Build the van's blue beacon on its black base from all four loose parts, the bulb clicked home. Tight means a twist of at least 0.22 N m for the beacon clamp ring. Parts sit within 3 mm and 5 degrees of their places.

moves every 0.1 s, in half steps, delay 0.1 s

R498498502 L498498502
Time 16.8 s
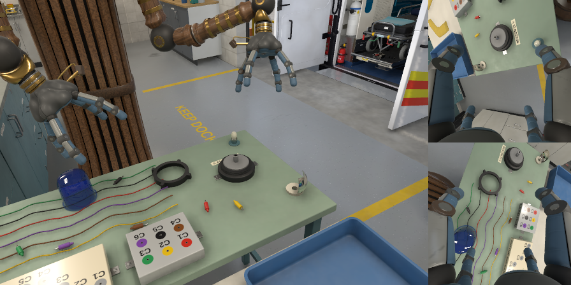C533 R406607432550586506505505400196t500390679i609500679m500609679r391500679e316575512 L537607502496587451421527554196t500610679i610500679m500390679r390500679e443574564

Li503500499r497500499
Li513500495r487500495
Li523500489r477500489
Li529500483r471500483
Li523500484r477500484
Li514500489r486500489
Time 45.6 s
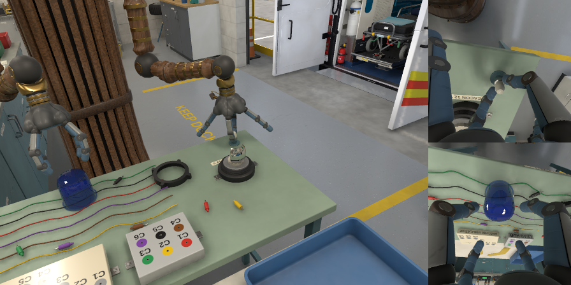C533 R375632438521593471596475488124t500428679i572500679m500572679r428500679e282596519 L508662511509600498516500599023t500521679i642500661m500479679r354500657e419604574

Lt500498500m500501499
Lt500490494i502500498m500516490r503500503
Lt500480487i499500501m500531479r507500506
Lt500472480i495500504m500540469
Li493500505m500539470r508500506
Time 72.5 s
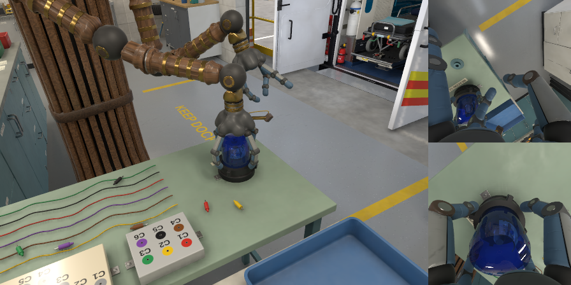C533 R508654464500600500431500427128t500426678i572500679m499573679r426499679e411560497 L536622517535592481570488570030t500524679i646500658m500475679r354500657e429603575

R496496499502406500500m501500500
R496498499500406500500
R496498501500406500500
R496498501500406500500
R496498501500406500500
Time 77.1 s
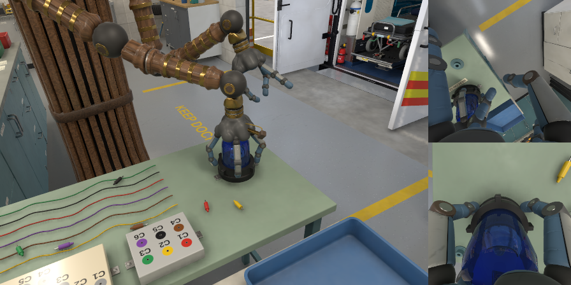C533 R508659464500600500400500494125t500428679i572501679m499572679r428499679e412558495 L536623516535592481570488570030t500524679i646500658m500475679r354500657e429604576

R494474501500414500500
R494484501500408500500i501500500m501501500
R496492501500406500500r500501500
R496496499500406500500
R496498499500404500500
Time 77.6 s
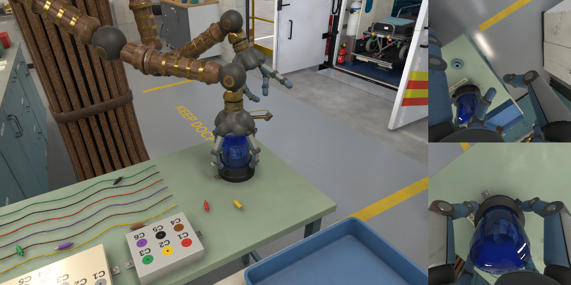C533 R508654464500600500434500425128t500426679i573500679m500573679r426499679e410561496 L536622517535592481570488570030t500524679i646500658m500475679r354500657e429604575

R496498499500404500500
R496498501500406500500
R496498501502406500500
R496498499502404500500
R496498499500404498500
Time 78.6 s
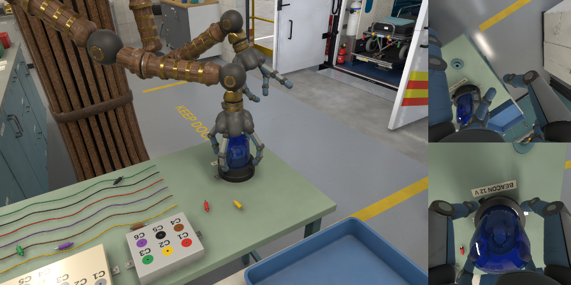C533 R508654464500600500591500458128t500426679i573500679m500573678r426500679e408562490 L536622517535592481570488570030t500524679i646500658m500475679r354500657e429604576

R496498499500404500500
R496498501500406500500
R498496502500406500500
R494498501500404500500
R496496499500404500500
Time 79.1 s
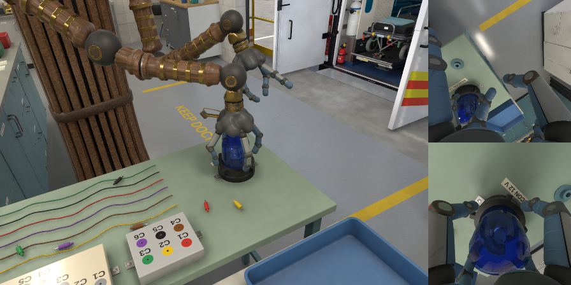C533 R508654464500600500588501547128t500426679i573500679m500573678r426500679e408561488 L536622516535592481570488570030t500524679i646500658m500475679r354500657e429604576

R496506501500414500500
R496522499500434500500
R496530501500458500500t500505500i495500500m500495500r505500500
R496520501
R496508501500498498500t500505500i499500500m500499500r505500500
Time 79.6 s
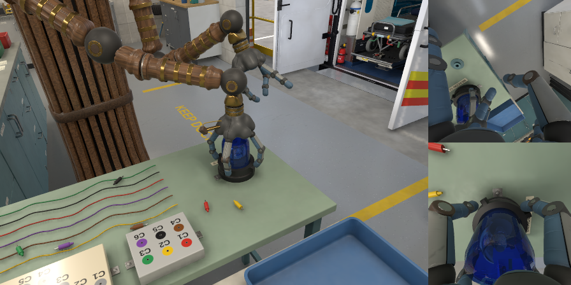C533 R508659464499600500536501593128t500427679i573500679m500574678r427500679e410559485 L536622516535592481570488570030t500524679i646500658m500475679r354500657e429604576

R494504501t500501500i496500500m500497500r503500500
Rt500505500i491500500m500492500r507500500
Rt500508499i486500499m500486499r512500499
Rt500509499i485500499m500485499r513500499
R494502501500512500500m500486499
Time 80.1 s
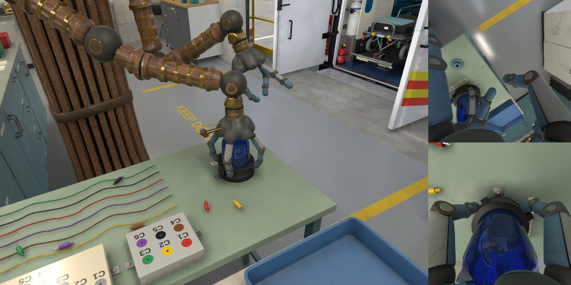C533 R508660464500600500535500594123t500430679i572500679m500572678r430500679e410558485 L536622517535592481570488570030t500524679i646500658m500475679r354500657e429604576

R494502501500536500500i486501499
R494502501500562500500
R494502501500584500500
R494502501500596500500
R494502501500598500500
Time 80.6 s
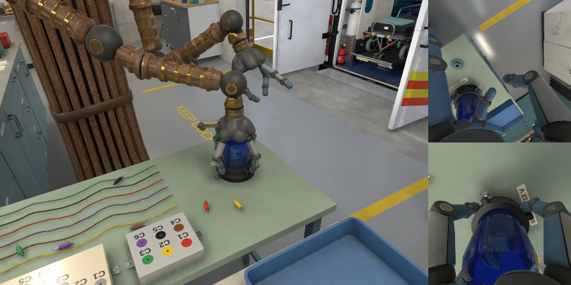C533 R508660464500600500577500564123t500430679i572500679m500572678r430500679e411558486 L536622516535592481570488570030t500524679i646500658m500475679r354500657e429604576

R496502501500598500500
R496502501500598500500
R496502501500598500500
R496502501500600500500
R496502501500600500500
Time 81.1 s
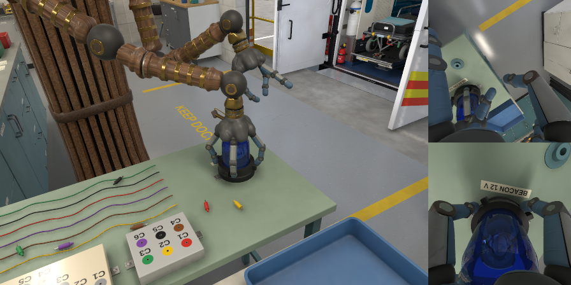C533 R508660464500600500597500477123t500429679i572499679m500571678r430499679e411557487 L536622517535592481570488570030t500524679i646500658m500475679r354500657e429604576

R496502501500598500500
R496502501500598500500
R496502501500598500500i486502499m501489499r512502499
R496502501500598500500
R496502499500598500500
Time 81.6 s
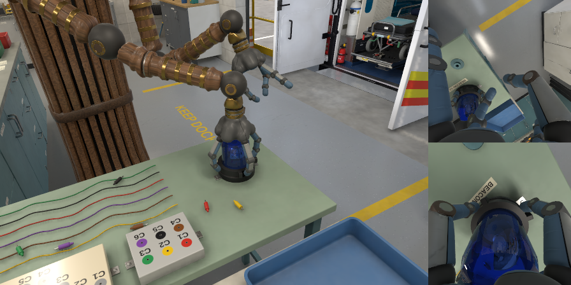C533 R508660464500600501539501408123t500429679i572499679m499571678r429499679e412557489 L536622517535592481570488570030t500524679i646500658m500475679r354500657e429604576

R496502499500598500500
R496502499498598500500
R496502499498598500500
R496502499500590500500
R496502499500574498500i487501499m503488499r513503499
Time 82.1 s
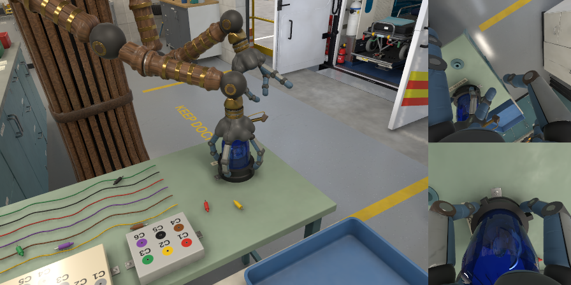C533 R508660465500600500451500413123t500429679i571500679m499572678r429499679e412557491 L536622517535592481570488570030t500524679i646500658m500475679r354500657e429604576

R496502499498558500500
R496502499498546500500
R494502497500540500500
R494502497500540500500
R494502497500540500500m500486499r513500499
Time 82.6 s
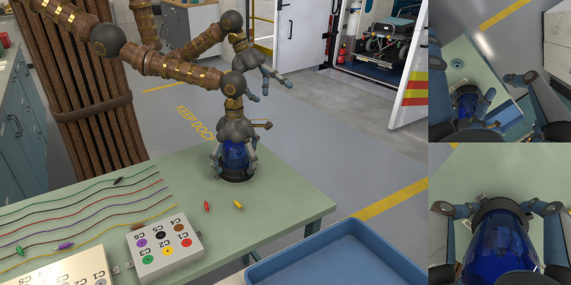C533 R508660465500600500416500445123t500430679i572499679m500572678r429501679e412557492 L536622517535592481570488570030t500524679i646500658m500475679r354500657e429604576

R494502497500540500500
R494502497498540500500
R494500499498540500500i488507499m497486499r513495499
R494500499500536500500i488510499m493487499r514491499
R496496499500496500500i487512499m490487499r510490499
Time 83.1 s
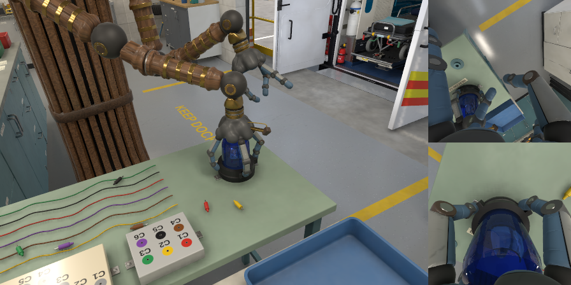C533 R508661465500600500404500473122t500431678i573494678m508572678r432506678e412557492 L536622517535592481570488570030t500524679i646500658m500475679r354500657e429604576

Rt500507500m486487500r508488499
R496496499500506500500i485508499m492487500r510493499
Ri488505499m497486499r513495499
hold
Rt500506499i491504499m497489499r510496499
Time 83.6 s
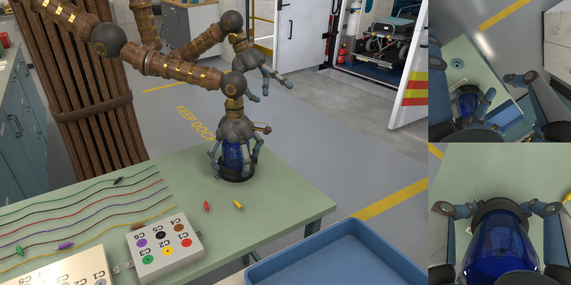C533 R508661465500600500406500466122t500430679i571501679m501572679r429501679e412557492 L536622516535592481570488570030t500524679i646500658m500475679r354500657e429604575

R494496501t500502500i496502500m498496500r504498500
R494492501t500499500i500501500m499500500r499500500
R496476501t500499500i501501500m499501500r498500500
R496456501t500498500i501501500m498502500r497499500
R496428501t500498500i501501500m498502500r497499500
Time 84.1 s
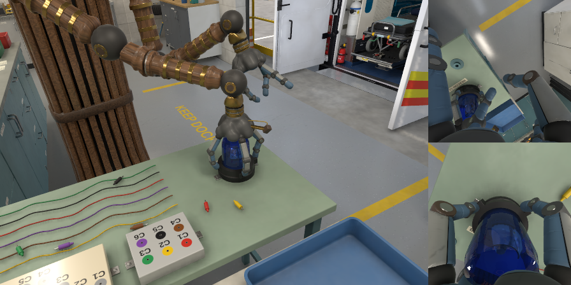C533 R508659465500600500405500468125t500429679i573500679m502573679r428502679e411559493 L536623516535592481570488570030t500524679i646500658m500475679r354500657e429604576

R494408501t500494500i504500500m499505500r495499500
R494396501t500490500i509500500m500509500r491499500
R494394501m500507500
R481414505501498496500t500495500
R462436508497494491500i502499500
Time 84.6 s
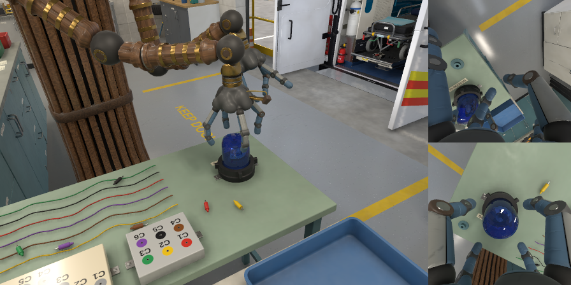C533 R508632465502600499405501469143t500419679i581501679m500581679r419500679e408564499 L536622517535592481570488570030t500524679i646500658m500475679r354500657e429604576

R450448511496490489500
R441458513496488485500
R433470516495488481500
R427476517493486479500
R418478520491484478500e401564528
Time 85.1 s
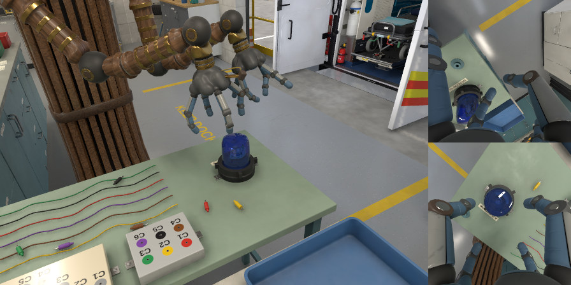C533 R493620468518598496410515460144t500418679i581500679m500582679r418500679e390581505 L536622517535592481570488570030t500524679i646500658m500475679r354500657e429604576

R408482521489482476500e389562536
R406484520489484476500e383556525
R410488519491488480500
R429492514494490489500
R454498509497494495500
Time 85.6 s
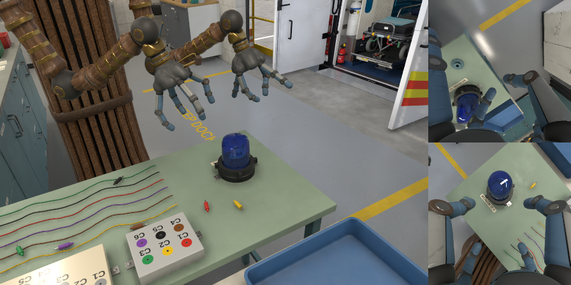C533 R471615474540591491421529446144t500418679i581500679m500582679r418500679e358598510 L535622517535592481570488570030t500524679i646500658m500475679r354500657e429603576

R477500505
R490500502
hold
hold
hold
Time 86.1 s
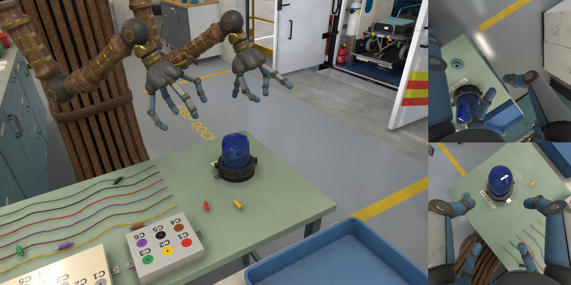C533 R467615474541591491422529444144t500418679i581500679m500582679r418500679e351600509 L536623516535592481570488570030t500524679i646500658m500475679r354500657e429603576

hold
hold
hold
hold
hold
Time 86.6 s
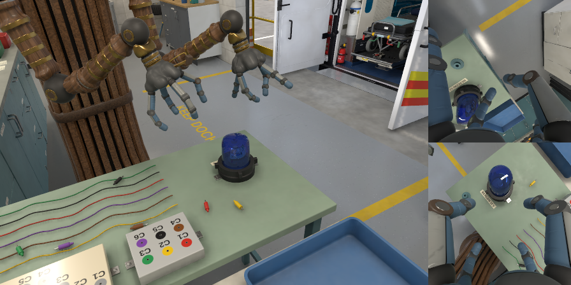C533 R467615474540591491422529444144t500418679i581500679m500582679r418500679e351600509 L536622516535592481570488570030t500524679i646500658m500475679r354500657e429603576

hold
hold
hold
hold
hold
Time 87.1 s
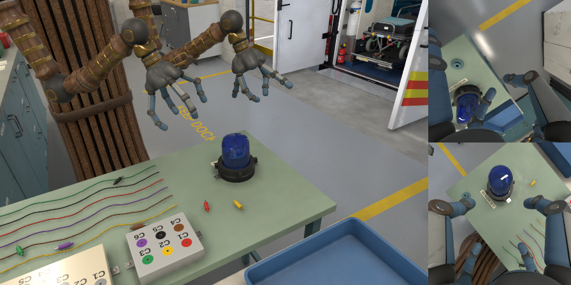C533 R467615474540591491422529444144t500418679i581500679m500582679r418500679e351600509 L536622517535592481570488570030t500524679i646500658m500475679r354500657e429603576

done
